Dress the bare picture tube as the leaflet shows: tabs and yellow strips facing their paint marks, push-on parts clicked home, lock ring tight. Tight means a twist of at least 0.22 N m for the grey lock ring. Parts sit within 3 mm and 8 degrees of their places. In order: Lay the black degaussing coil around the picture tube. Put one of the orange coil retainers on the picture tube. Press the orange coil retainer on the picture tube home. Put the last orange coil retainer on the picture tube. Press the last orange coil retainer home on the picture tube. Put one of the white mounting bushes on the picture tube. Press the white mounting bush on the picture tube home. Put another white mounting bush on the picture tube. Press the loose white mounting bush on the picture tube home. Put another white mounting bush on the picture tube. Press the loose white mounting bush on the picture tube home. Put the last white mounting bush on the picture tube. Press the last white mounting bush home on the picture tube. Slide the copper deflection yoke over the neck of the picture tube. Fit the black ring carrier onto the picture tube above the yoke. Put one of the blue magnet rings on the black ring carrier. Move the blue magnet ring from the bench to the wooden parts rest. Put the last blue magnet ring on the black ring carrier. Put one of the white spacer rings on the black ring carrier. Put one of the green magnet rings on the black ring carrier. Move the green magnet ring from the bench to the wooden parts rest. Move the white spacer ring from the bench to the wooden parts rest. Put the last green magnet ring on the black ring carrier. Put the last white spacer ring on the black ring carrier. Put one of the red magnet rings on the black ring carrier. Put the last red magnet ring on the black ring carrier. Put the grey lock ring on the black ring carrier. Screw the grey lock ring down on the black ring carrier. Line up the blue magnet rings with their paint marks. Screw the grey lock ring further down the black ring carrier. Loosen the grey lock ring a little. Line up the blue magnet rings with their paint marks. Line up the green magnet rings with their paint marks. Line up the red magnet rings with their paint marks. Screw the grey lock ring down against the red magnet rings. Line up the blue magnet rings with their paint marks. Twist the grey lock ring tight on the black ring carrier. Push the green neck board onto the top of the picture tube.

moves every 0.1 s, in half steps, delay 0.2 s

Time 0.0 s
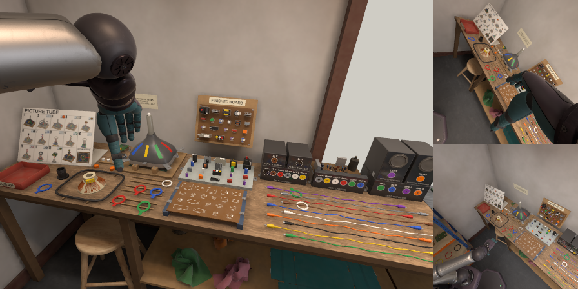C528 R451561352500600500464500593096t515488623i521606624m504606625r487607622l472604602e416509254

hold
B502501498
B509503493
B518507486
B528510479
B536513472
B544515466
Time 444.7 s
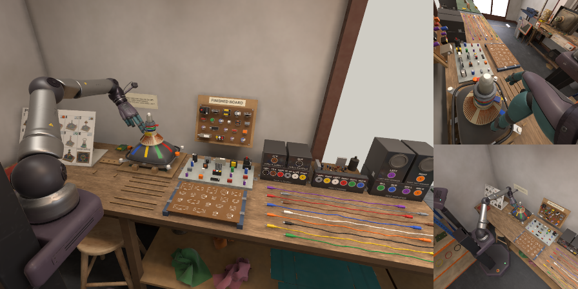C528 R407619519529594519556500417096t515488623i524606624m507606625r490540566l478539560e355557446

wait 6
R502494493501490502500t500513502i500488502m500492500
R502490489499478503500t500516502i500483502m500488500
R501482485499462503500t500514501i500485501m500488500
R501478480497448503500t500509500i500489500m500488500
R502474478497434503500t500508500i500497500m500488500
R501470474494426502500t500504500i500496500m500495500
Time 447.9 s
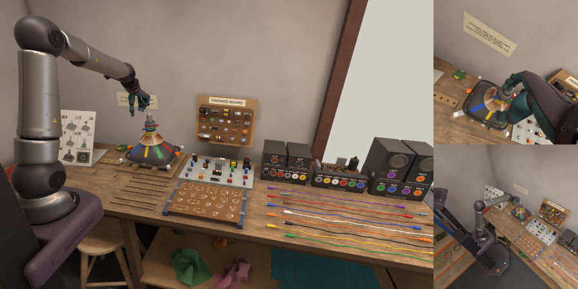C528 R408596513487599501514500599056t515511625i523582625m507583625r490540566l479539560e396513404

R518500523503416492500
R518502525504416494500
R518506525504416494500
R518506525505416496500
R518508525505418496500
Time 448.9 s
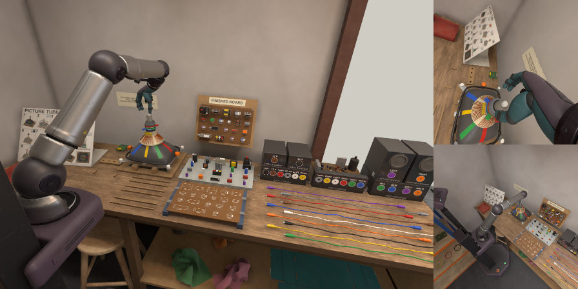C528 R415598523498600497415500553056t515511625i523582625m507583625r490540566l479539560e422536428

R511508513504442499500
R509506507504456499500
R505504502502472499500
hold
R501500497
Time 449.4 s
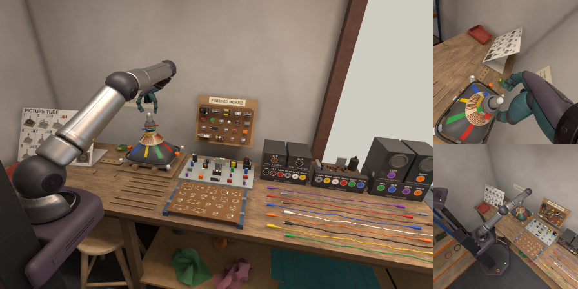C528 R417600526500600500402500517056t515511625i523582625m507583625r490540566l479539560e423551440

hold
hold
R499498498
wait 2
R499520498
R499540498
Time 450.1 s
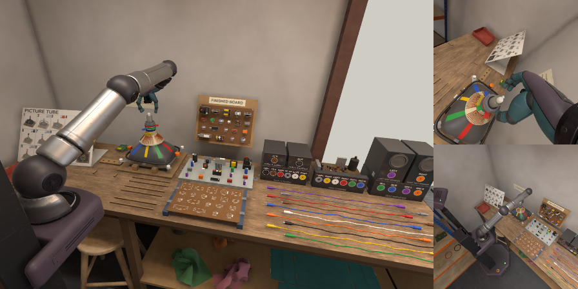C528 R418600526500600500401500515056t515511625i523582625m507583625r490540566l479539560e422553441

R499556498
R501556497
R501548497
R501540497
R501530497
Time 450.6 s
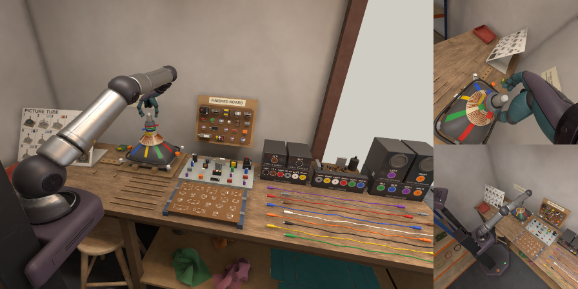C528 R417608527500600500401500515056t515511625i523582625m507583625r490540566l479539560e424554441

R499522498t500506500i500494500m500494500
R499516498t500502500i500499500m500499500
R499510496t500510499i500495500m500496500r500500498l500500499
R500506496t500504500i500495500m500495500r500500499l501500500
Rt500504500i500495500m500495500r500500501
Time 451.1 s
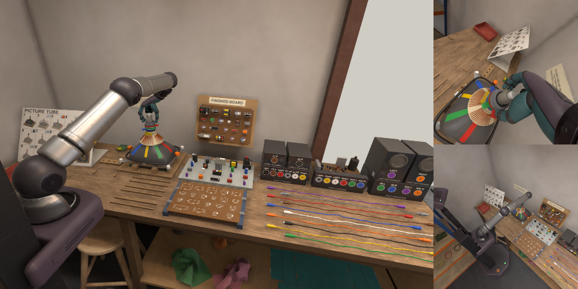C528 R418614527500600500401500515050t515514625i523580625m507580625r490540566l479539560e425554441

R499500498t500498500i500501500m500495500r500500501
Rt500507499i500497500m500498500
Rt501516497i499493499m500495498r500500497l500500498
Rt502524495i499488498m499491497l500500497
Rr500500497
Rt501523495i499488498m499489498r500500497l501500497
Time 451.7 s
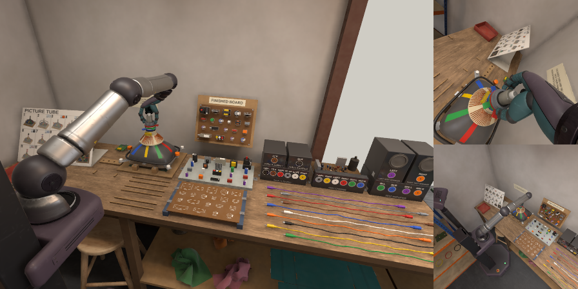C528 R418615527500600500401500515043t515518624i524576625m507576625r490540565l479539559e425554441

R497498499r500500497
Rr500500497l501501498
Rr500500497l500500498
R497500499
Rm500490497r500501497l500500498
